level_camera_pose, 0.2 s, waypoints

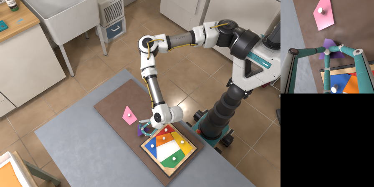R 8 1170 477, -51 85 9, 84 52 -16, 11, tips 0 -12 199, 11 5 199, -10 6 199. Base. Camera 1233, 0 85 53, 100 0 0
R502792369449585509584552484011t500500500i500500500m500500500 B500500500

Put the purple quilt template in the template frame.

R502790369449585509584552484000t500509497i486492494m514492495
